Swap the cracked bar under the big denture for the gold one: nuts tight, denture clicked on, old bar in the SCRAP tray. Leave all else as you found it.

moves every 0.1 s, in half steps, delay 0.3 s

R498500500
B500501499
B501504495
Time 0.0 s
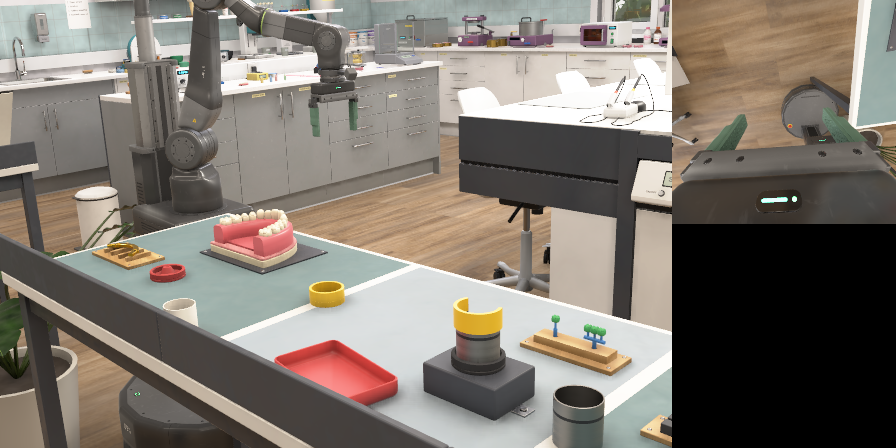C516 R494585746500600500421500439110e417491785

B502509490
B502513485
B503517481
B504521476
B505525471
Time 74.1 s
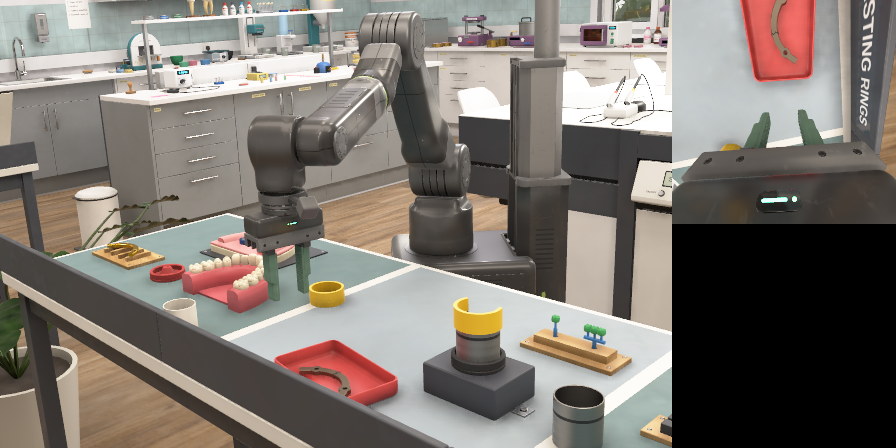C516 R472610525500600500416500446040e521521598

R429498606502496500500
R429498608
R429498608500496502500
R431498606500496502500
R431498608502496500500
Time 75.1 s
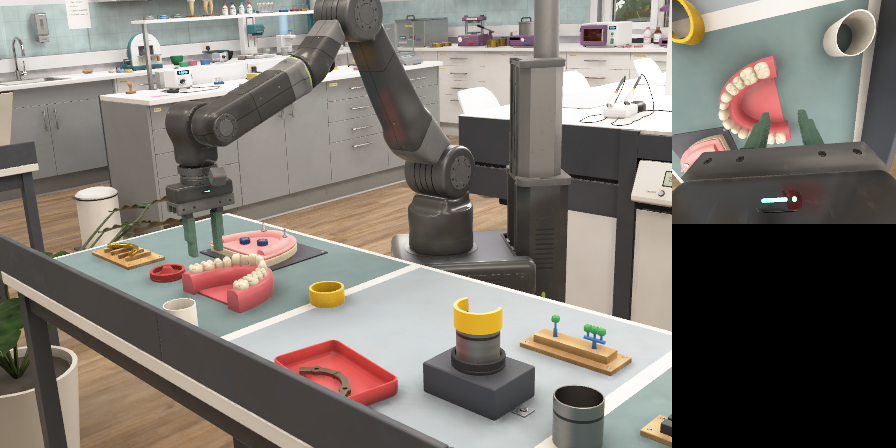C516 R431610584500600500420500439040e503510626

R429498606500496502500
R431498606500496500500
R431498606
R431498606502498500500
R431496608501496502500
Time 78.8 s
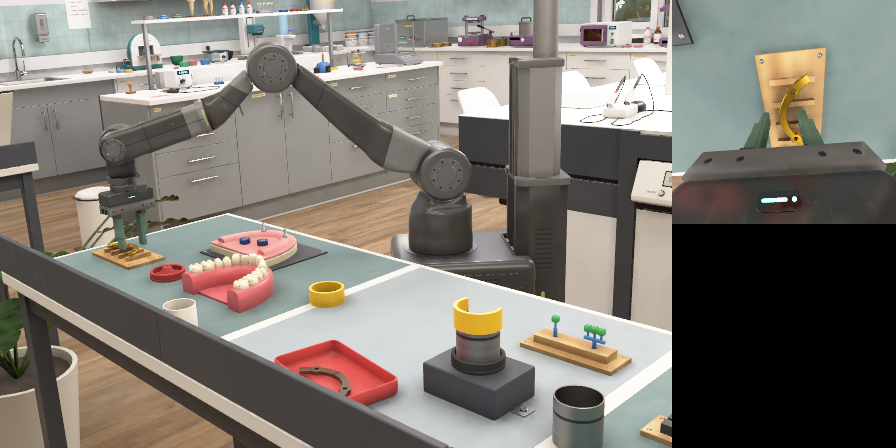C516 R378629661500600500425500433040e463534657

hold
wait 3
R502480500
R502460500
R504440501
R506434501
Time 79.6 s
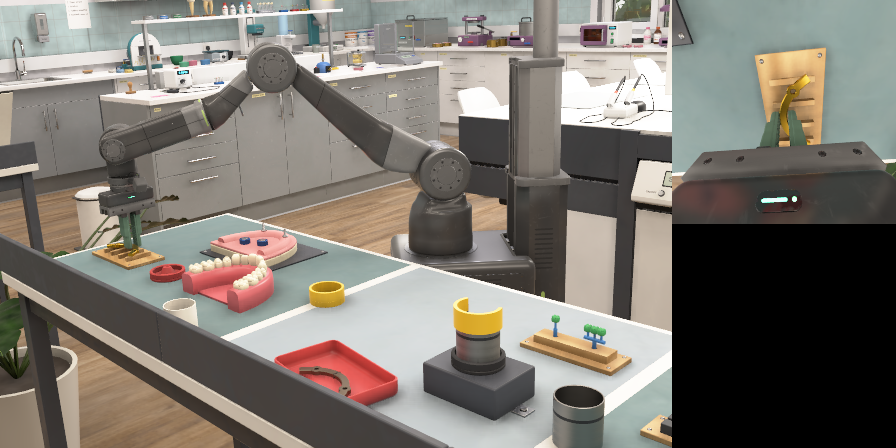C516 R378629661501600500425500433012e463534657

R525442500
R548456500
R572470500
R593480501
R605488500
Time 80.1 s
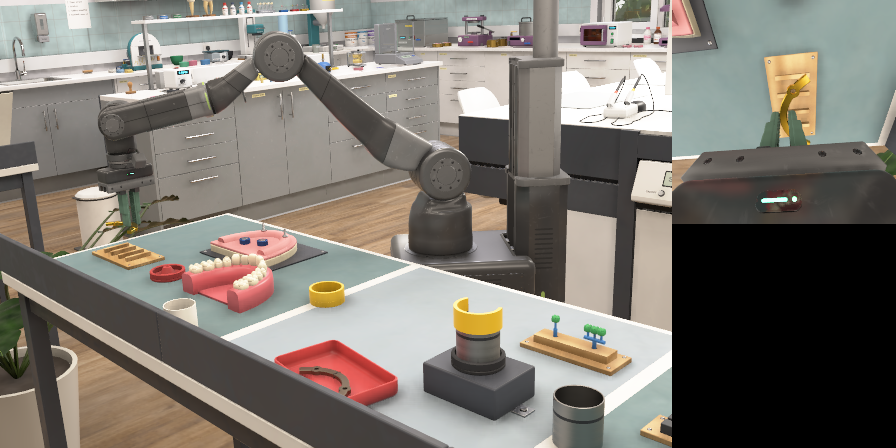C516 R380615661500600500425500433012e468527658

R610494499
R610498499
R609498501
R609498501
R610498499
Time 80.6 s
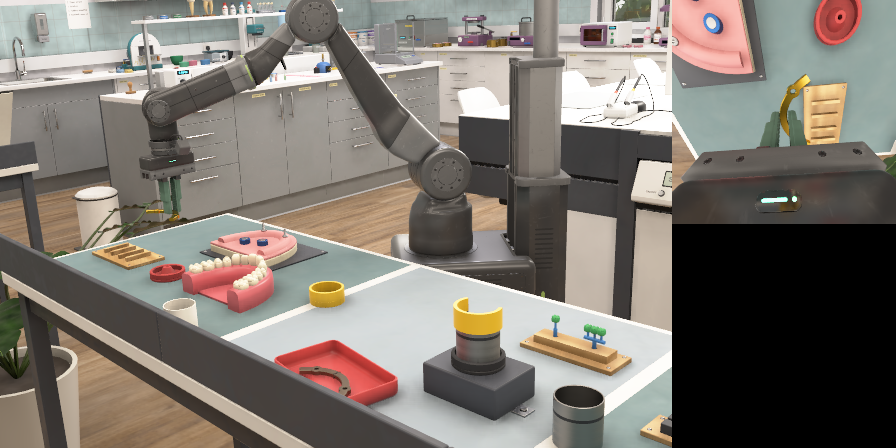C516 R405611662500600500425500433012e488509659

R610498499
R609498501
R609500501
R603506500
R581516500
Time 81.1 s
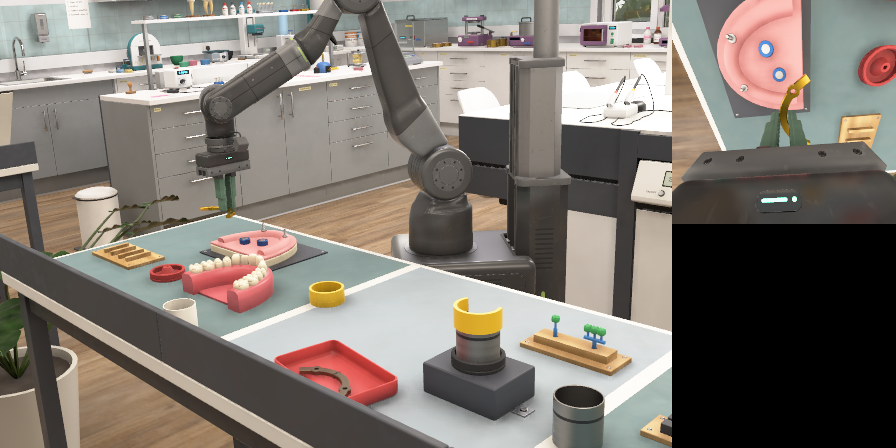C516 R436611662500600500425500433012e510497661

R556524500
R529528501
R508526500
R500516500
hold
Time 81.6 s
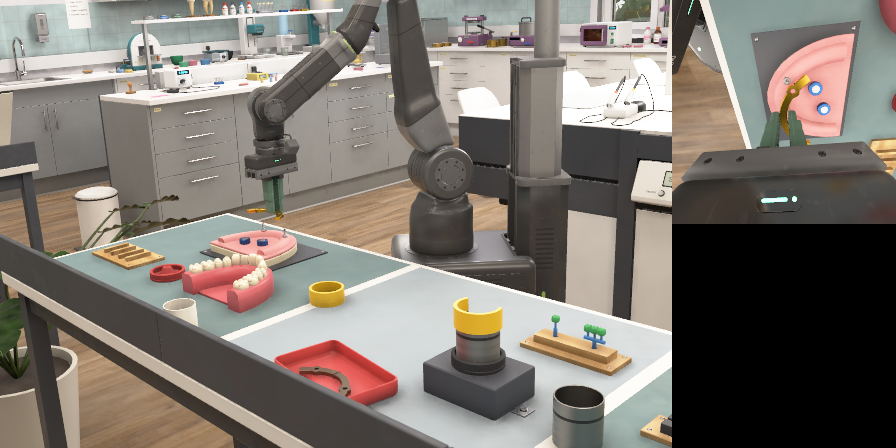C516 R460614662500600500425500433012e526491663

hold
hold
R502502500
R501506502
R500508502
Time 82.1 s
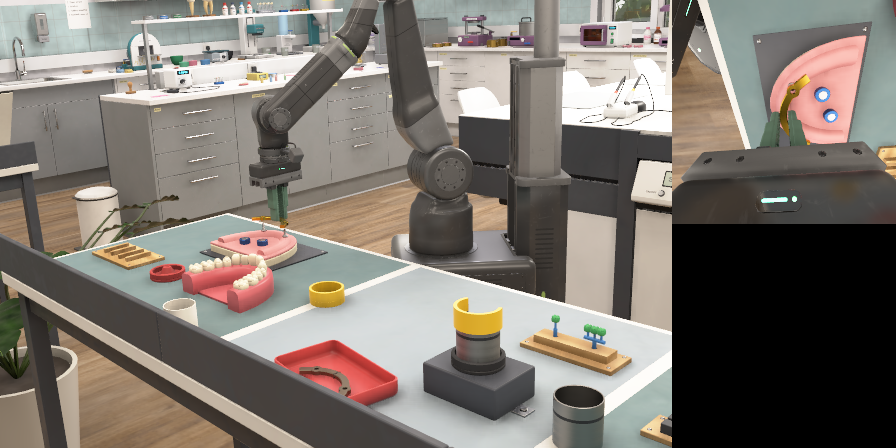C516 R461618662500600500425500433012e524492662

R500508500
R502508500
R502508500
R500510500
R500510500
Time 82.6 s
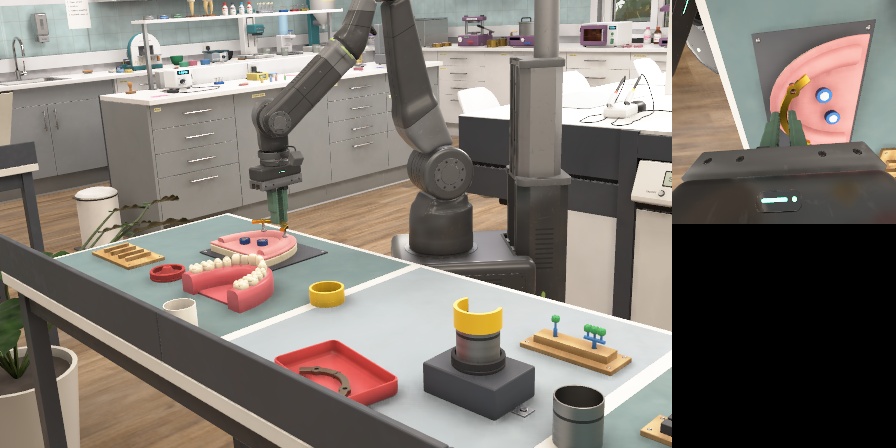C516 R461620662501600500425500433012e522492662

R502508500
R502508500500500502500
R500506500
hold
R502500500
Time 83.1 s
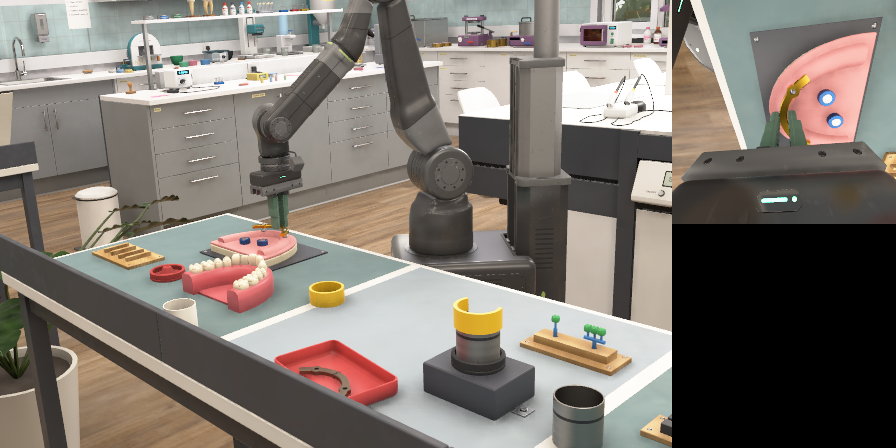C516 R461623662501600500425501433012e520493661

hold
hold
R500498500500500500514
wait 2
R502500500
hold
